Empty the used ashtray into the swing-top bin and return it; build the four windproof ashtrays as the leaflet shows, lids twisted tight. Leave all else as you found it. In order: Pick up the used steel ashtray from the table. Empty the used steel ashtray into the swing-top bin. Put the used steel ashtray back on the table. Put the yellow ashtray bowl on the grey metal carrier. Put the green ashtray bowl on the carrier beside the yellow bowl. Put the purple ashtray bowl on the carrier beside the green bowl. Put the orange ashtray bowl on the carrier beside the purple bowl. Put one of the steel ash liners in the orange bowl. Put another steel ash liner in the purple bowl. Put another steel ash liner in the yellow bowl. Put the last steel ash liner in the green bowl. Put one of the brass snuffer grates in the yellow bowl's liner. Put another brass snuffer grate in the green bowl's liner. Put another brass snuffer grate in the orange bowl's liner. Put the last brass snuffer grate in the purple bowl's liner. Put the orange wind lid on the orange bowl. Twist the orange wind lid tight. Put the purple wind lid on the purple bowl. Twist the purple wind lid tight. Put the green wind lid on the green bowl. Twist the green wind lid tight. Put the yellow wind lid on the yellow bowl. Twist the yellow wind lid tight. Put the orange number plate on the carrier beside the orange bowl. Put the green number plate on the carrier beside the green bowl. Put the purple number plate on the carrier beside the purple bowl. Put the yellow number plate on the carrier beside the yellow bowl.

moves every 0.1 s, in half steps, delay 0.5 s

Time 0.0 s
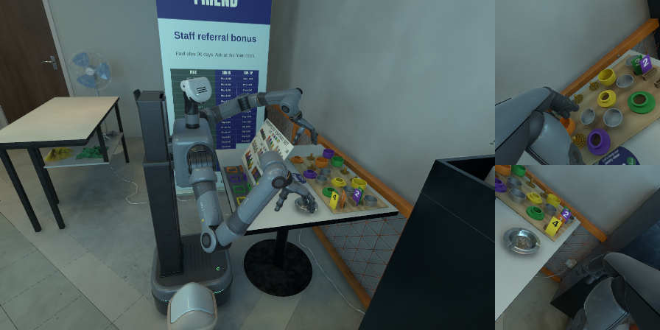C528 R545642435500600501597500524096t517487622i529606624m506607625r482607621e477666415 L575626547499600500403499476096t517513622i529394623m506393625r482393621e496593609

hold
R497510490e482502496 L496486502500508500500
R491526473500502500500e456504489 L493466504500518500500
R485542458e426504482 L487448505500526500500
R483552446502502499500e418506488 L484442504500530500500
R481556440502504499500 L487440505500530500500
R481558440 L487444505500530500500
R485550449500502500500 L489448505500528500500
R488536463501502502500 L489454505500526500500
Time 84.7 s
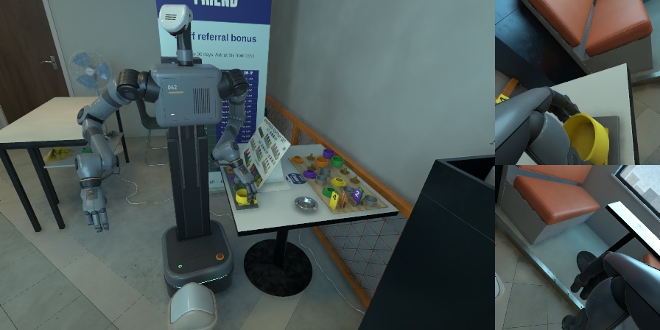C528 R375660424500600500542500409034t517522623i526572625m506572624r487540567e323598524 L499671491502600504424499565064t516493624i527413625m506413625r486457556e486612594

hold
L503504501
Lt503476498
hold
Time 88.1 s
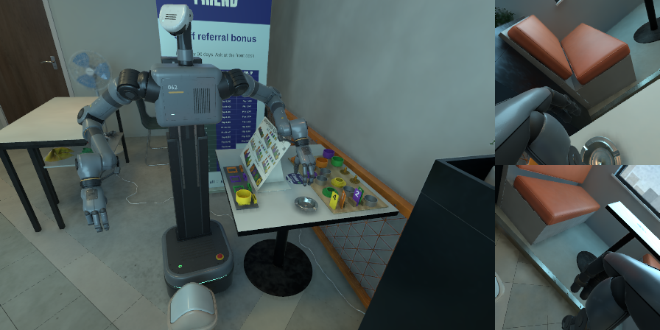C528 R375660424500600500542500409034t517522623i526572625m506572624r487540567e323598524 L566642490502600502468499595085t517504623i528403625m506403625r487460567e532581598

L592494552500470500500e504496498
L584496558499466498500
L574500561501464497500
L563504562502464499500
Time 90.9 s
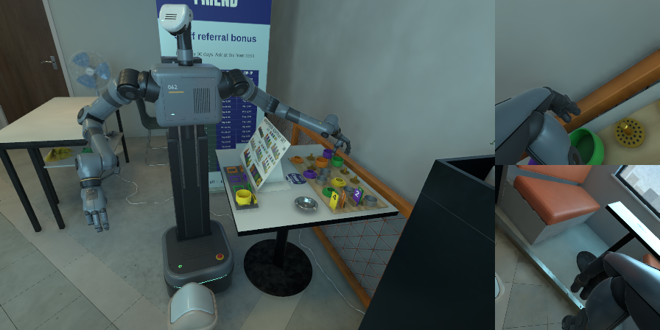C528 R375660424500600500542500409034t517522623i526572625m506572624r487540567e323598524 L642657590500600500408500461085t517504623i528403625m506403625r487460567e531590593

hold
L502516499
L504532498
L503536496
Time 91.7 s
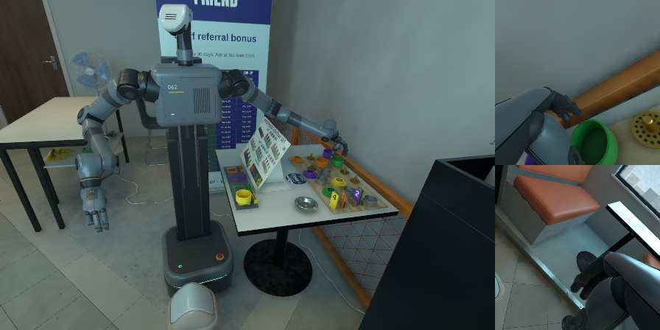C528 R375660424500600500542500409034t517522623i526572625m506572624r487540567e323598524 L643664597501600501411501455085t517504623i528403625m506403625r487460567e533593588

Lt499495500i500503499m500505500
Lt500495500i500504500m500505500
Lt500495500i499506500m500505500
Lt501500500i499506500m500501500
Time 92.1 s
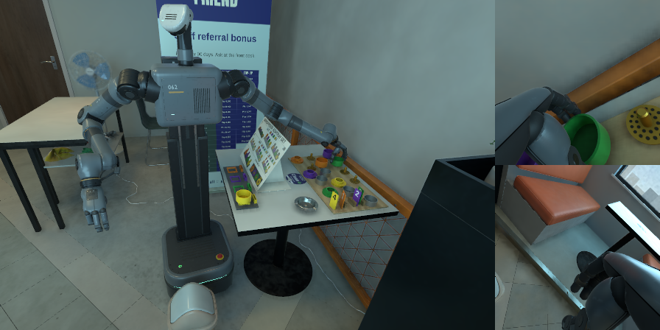C528 R375660424500600500542500409034t517522623i526572625m506572624r487540567e323598524 L643671596500600501411501455078t517500624i528405625m506406625r487460567e535596584

Lt500501500i500501500
Lt500491500i500502500m500503499r500500499
Lt500481499i500505500m500507499r500500497
L500498500t501475498i499510500m500510498
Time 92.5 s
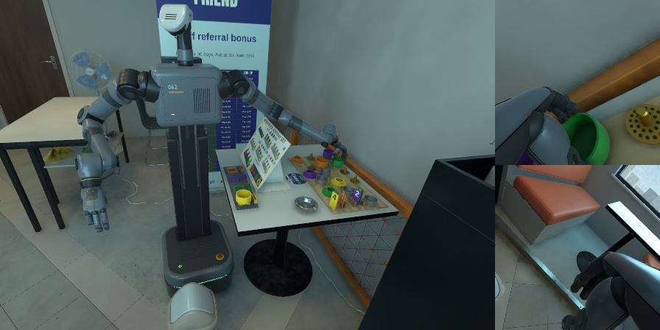C528 R375660424500600500542500409034t517522623i526572625m506572624r487540567e323598524 L644672596501600501411501455068t517495623i528409625m506411625r487460567e535596583

R500490500e500490500 L500488500t502478499m500511499r500500497e502486504
R500472500e500474500 L500472500t502477498i499512500m500513498r500500497e502470504
R500460500e500460500 L500458500r500500497e501460502
R498460501e500458500 L498458501r500500497e500458500
R498466501e500464500 L500464500e501464497
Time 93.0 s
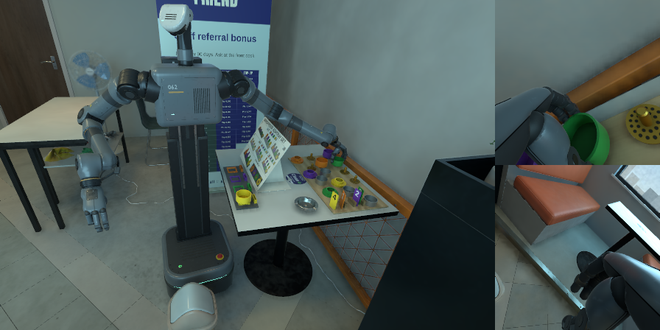C528 R375660424500600500542500409034t517522623i526572625m506572624r487540567e323598524 L644672596501600501411501455065t516493623i527411624m506412624r487460566e535596583

R500482500e500480500 L500480500r500500497e501480497
hold
hold
Lm500513499r500499498
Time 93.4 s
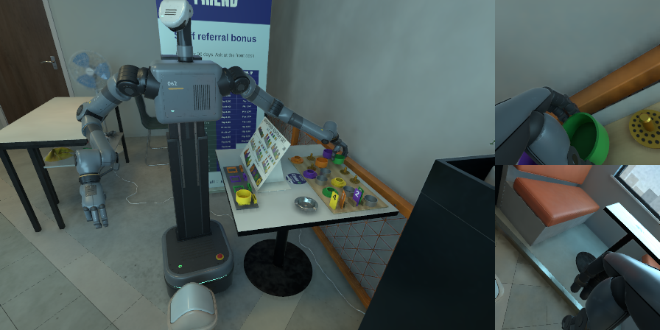C528 R375655424500600500542500409034t517522623i526572625m506572624r487540567e323593524 L644666596501600501411501455064t516492624i527411624m506413624r487460562e535591584

hold
L499498498
L493486486500502500500r500498499
L486468469500508500500
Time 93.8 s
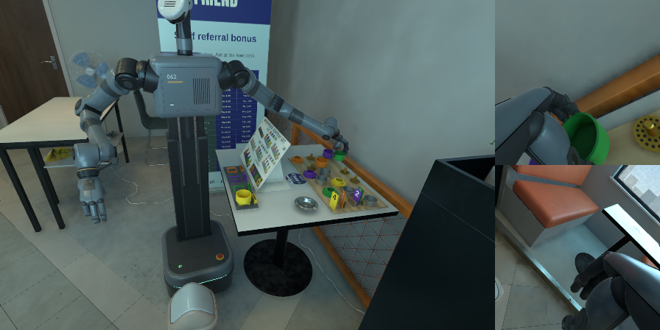C528 R375651424500600500542500409034t517522623i526572625m506572624r487540567e323588524 L644662596500600501411501455064t516492624i527411624m506413624r487460559e535586584

L476454449500512500500
L468450429498516501500
L462452416498520501500
L461456410500520500500
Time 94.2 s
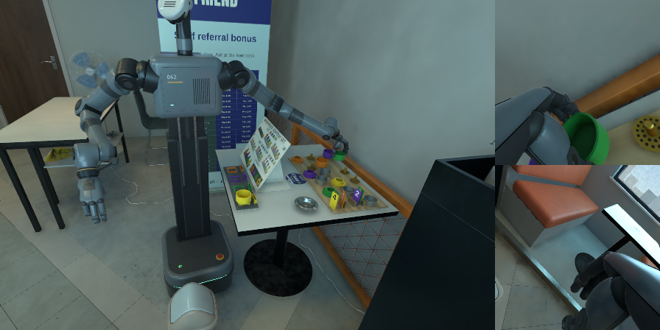C528 R375651424500600500542500409034t517522623i526572625m506572624r487540567e323588524 L644662596501600501411501455064t516492624i527411625m506413625r487459557e535586584

L458460409501522502500
L457462407499522503500e486486521
L455462408498522501500e491486518
L453464409500522500500e493490513
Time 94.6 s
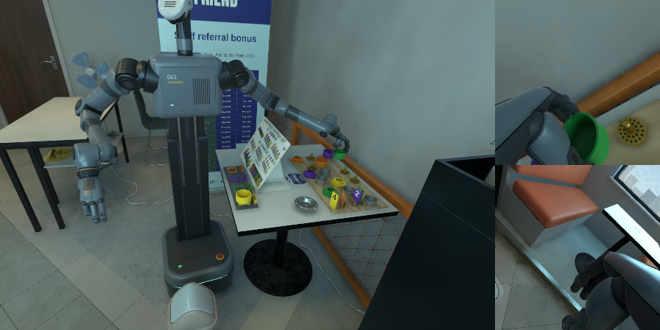C528 R375651424500600500542500409034t517522623i526572625m506572624r487540567e323588524 L639653586501600500407501463064t516492624i527411625m506413625r486457556e529584592

L451468408500522500500e496494506
L453470407498522501500e500494504
L451470408499522503500
L449472409501522502500
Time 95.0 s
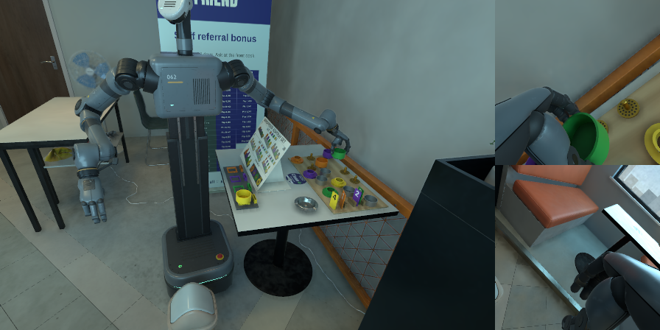C528 R375651424500600500542500409034t517522623i526572625m506572624r487540567e323588524 L631645569501600501403501476064t516492624i527411625m506413625r486457556e524582598

L447474410500524500500
L444476412498524501500
L442478413498524501500e513496491
L440482414500522500500e517494489
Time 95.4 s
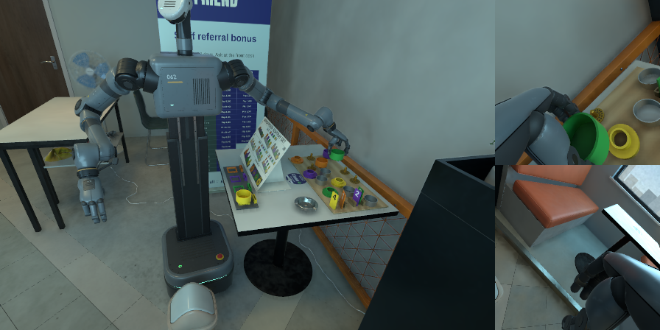C528 R375651424500600500542500409034t517522623i526572625m506572624r487540567e323588524 L619637546501600500400501494064t516492624i527411625m506413625r486457556e523581600

L437486416500522500500e518498486
L433488417498524501500e519502484
L430490421500524500500e519502484
L426496426500524500500
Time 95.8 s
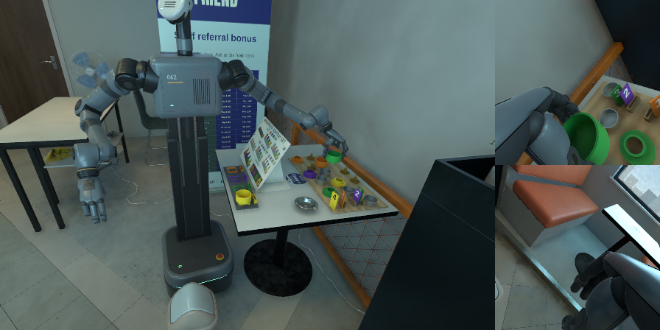C528 R375651424500600500542500409034t517522623i526572625m506572624r487540567e323588524 L608632527501600501401501512064t516492624i527411625m506413625r486457556e524581599

L420502431499524503500
L414508438499522503500
L409514450500520500500e505508488
L404520462500520500500e500506496
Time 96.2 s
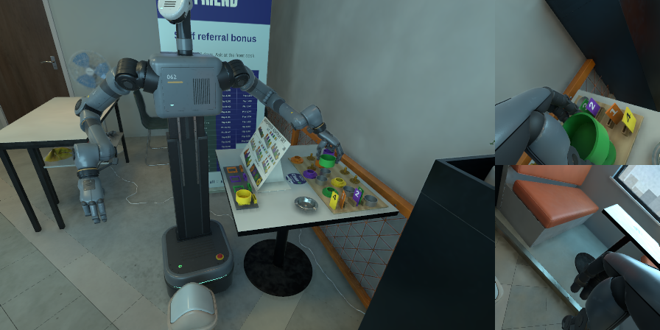C528 R375651424500600500542500409034t517522623i526572625m506572624r487540567e323588524 L594629509501600500404501529064t516492624i527411625m506413625r486457556e528580596

L402528476500518500500e490510503
L401534490498514501500e481512507
L402538505499512503500
L404540518501510502500t503477498i499512500
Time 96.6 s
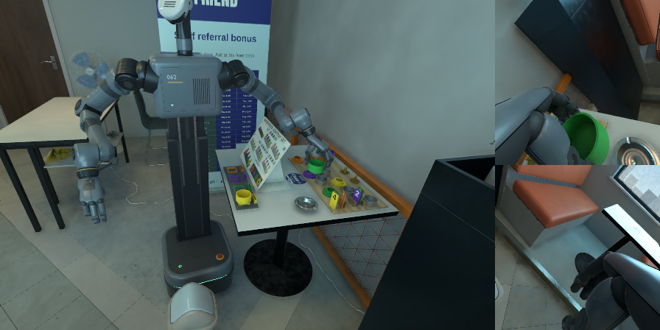C528 R375651424500600500542500409034t517522623i526572625m506572624r487540567e323588524 L579629495501600500410500543064t516492624i527411625m506413625r486457556e531582592

L406542528500508500500
L408542536
L411542541499504503500e457494534
L413542545e458488533
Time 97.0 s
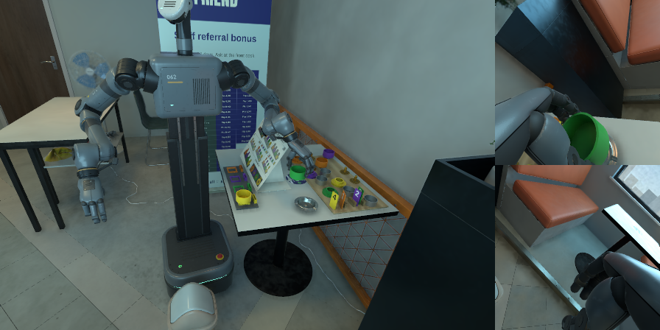C528 R375651424500600500542500409034t517522623i526572625m506572624r487540567e323588524 L555635488501600500417501556064t516492624i527411625m506413625r486457556e529584592

L415540548e454488533
L416540550500502500500e449488533
L416540550e452486529
L415540548e454486524
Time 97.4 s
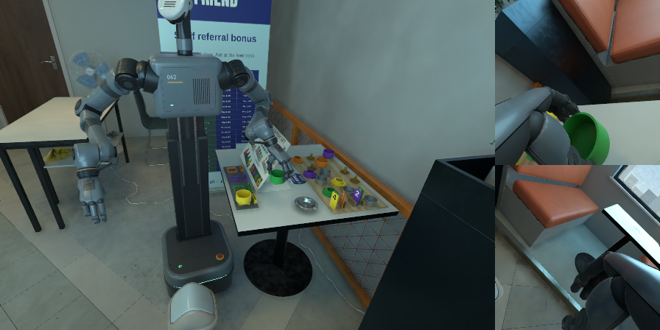C528 R375651424500600500542500409034t517522623i526572625m506572624r487540567e323588524 L534644493501600500420501561064t517493624i527411625m506413625r486457556e520586598

L417544545e457492517
L426548540
L447546527501502502500
L469542514
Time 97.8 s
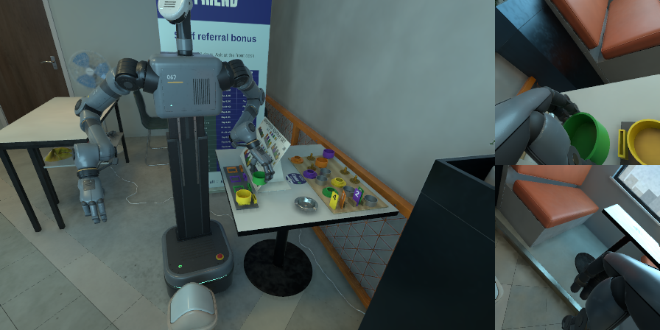C528 R375651424500600500542500409034t517522623i526572625m506572624r487540567e323588524 L516652504501600500421501562064t517493624i527411625m506413625r486457556e510583606

L487530505
Lt501477498
hold
hold
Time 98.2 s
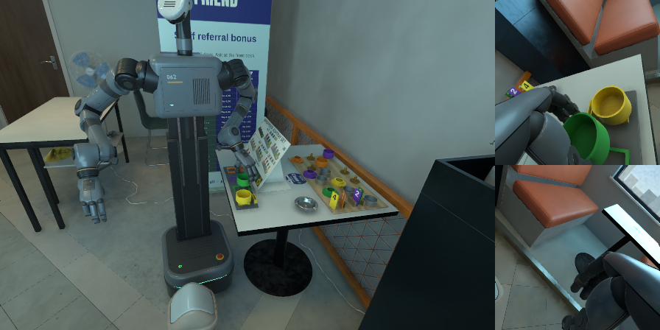C528 R375651424500600500542500409034t517522623i526572625m506572624r487540567e323588524 L498662514501600500422501562064t517493624i527411625m506413625r486457556e500582610

L501502502
L501510502502500499500
L502516504
L501512502502500499500
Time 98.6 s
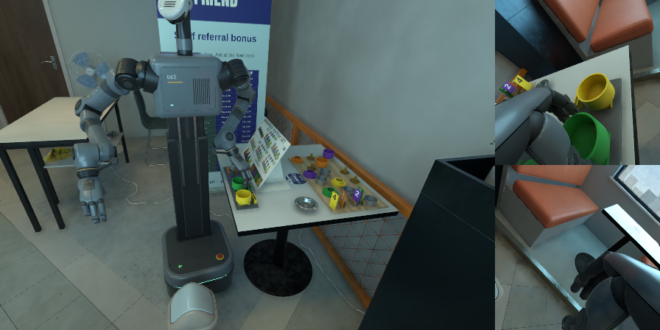C528 R375651424500600500542500409034t517522623i526572625m506572624r487540567e323588524 L493668516501600500422500563064t517493624i527411625m506413625r486457556e498584609

L501508502
hold
hold
hold
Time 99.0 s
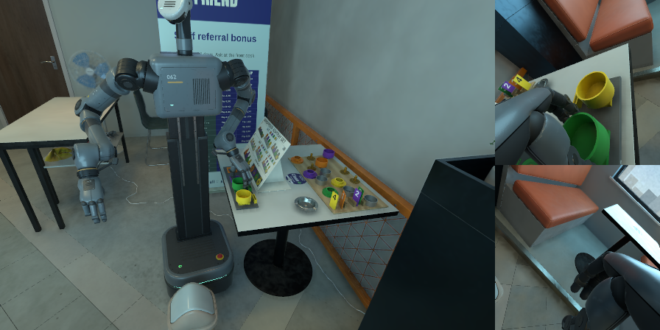C528 R375651424500600500542500409034t517522623i526572625m506572624r487540567e323588524 L494669516501600501422500563064t517493624i527412625m506413625r486457556e498584609

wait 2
L500496500504502498500
L500494500508506498500
L500496500506512499500
L500496500502516499500
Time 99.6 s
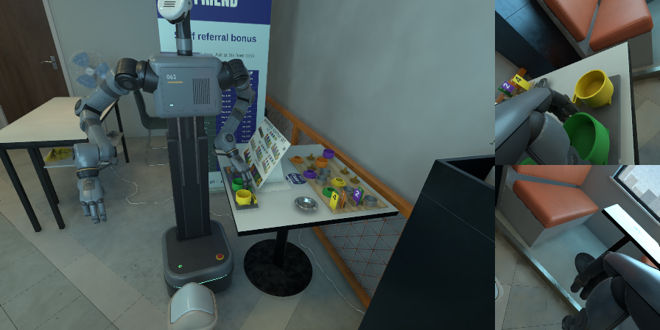C528 R375651424500600500542500409034t517522623i526572625m506572624r487540567e323588524 L494670516501600501422500563064t516493624i527412625m506413625r486457556e498584609

L500498500500512500500
hold
hold
hold
L500502500498500501500
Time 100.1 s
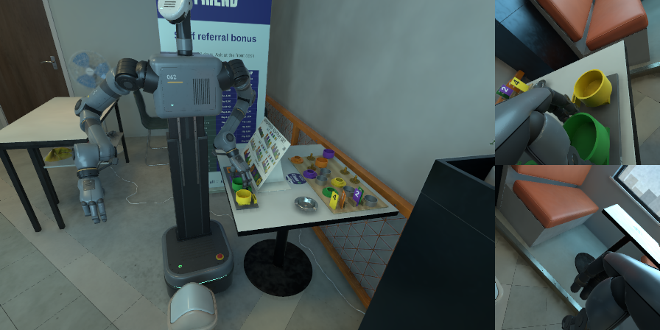C528 R375651424500600500542500409034t517522623i526572625m506572624r487540567e323588524 L494670516502600504425499566064t517493624i527412625m506413625r486457556e499584609

L502506499495500503500
L502508499
L500508500
hold
hold
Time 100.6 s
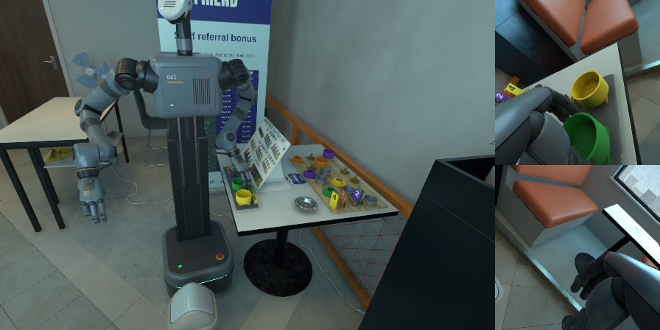C528 R375651424500600500542500409034t517522623i526572625m506572624r487540567e323588524 L494669516503600504429499571064t517493624i527412625m506413625r486457556e501583609

L500502500
L500504500
hold
hold
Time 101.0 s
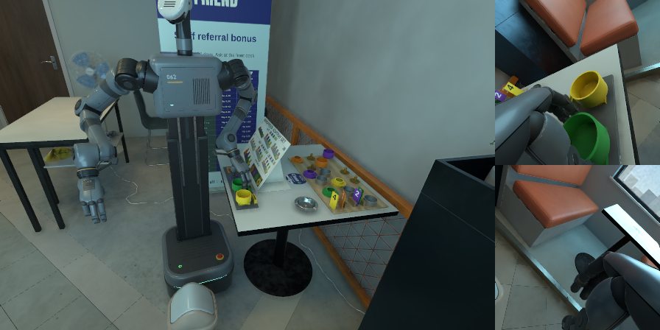C528 R375651424500600500542500409034t517522623i526572625m506572624r487540567e323588524 L494671516501600502429499571064t517493624i527412625m506413625r486457556e501583609

L500500500t500488499i500506500m500506499
Lt501500500i500501500m500501500
Lt500501500i500499500m500499500
L500496500t500501500i500498500m500498500
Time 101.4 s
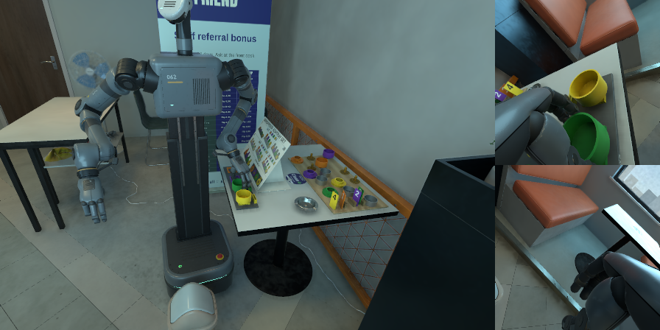C528 R375651424500600500542500409034t517522623i526572625m506572624r487540567e323588524 L494671516501600502429500571064t517493624i527412625m506413625r486457556e501584609

L500482500t500501500i500498500m500498500
L503466496t500499500m500499500
L513458486500502500500t500506500i501495500m500494500r500501502
L528458472500506500500t500508500i501493500m500492500r500502506
L547458456500510500500i500495500r500503506
L563458443500510500500r500502507e554510474
L575460439500510500500r500501505e564508467
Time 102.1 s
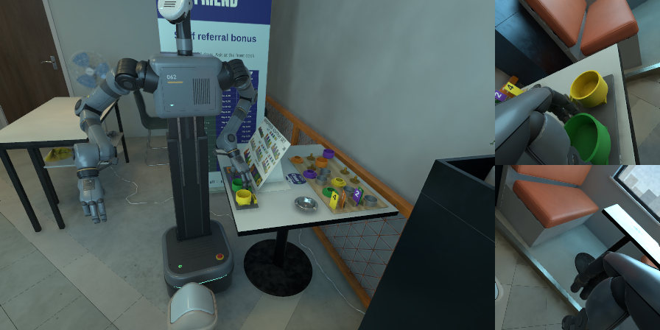C528 R375651424500600500542500409034t517522623i526572625m506572624r487540567e323588524 L494670516501600502429499571069t517496624i528410625m506411625r486457556e501583609

L581460438500508500500r500500504e565506464
L583462442499506498500e563500465
L584462446499506498500
L589462450
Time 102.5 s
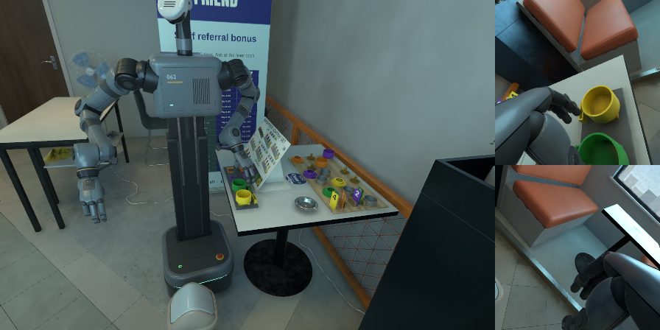C528 R375651424500600500542500409034t517522623i526572625m506572624r487540567e323588524 L498662512501600502431499573081t517502624i528404625m506405625r487459560e506582608

L593464453498502501500
L593466457498500501500
L594466461500498500500e549476468
L595464462500496500500e548474466
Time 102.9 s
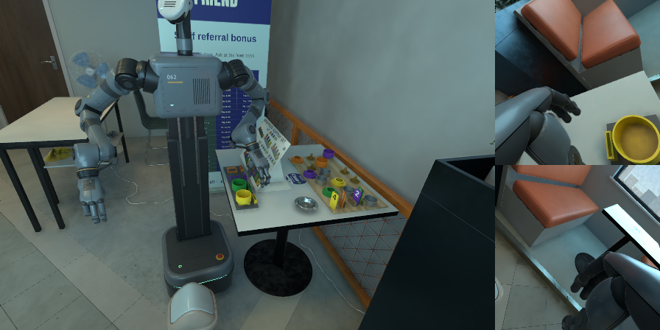C528 R375651424500600500542500409034t517522623i526572625m506572624r487540567e323588524 L516652497501600502437499578084t517504623i528403625m506403625r487460566e520583601

L597466466500496500500e541476470
L596468469499494498500e535480471
L597468470499492498500
L600470471500492500500
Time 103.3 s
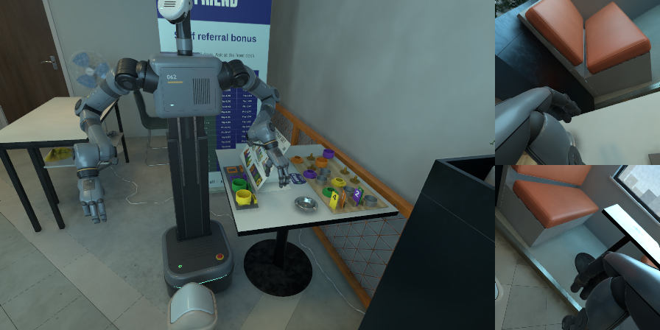C528 R375651424500600500542500409034t517522623i526572625m506572624r487540567e323588524 L536645487501600501439499579084t517504623i528403625m506403625r487460566e531580594

L600470471498494501500
L600472471499494498500
L599474470499492498500
L599478470500492500500
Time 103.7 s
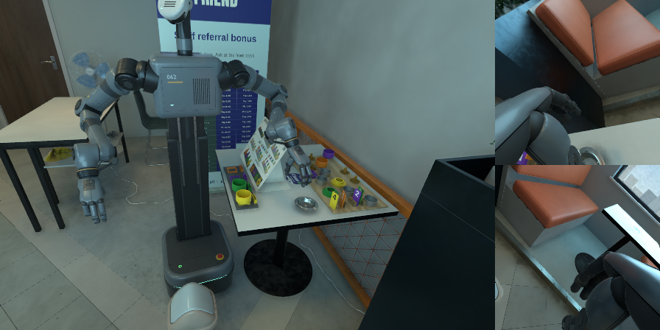C528 R375651424500600500542500409034t517522623i526572625m506572624r487540567e323588524 L557638479501600501436499577084t517504623i528403625m506403625r487460566e541574587

L598480468500492500500
L598482463
L593486462497496499500
L577492465
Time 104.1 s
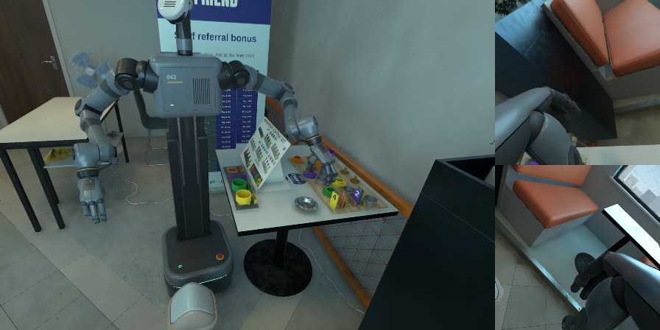C528 R375651424500600500542500409034t517522623i526572625m506572624r487540567e323588524 L576632473500600501433499574084t517504623i528403625m506403625r487460566e547571578

L553498473
L527500486
L507500496
hold
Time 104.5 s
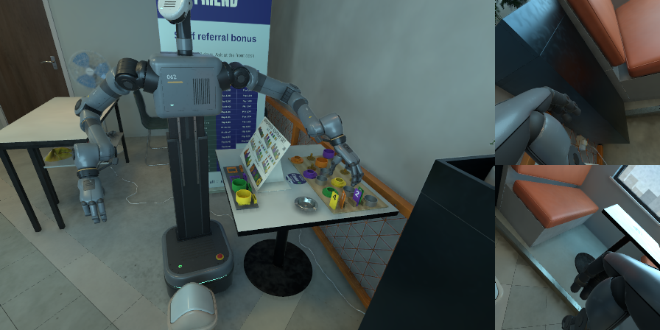C528 R375651424500600500542500409034t517522623i526572625m506572624r487540567e323588524 L598627466500600501429499570084t517504623i528403625m506403625r487460566e553570566

hold
L500500500 B499500500
B493500497
B482500491
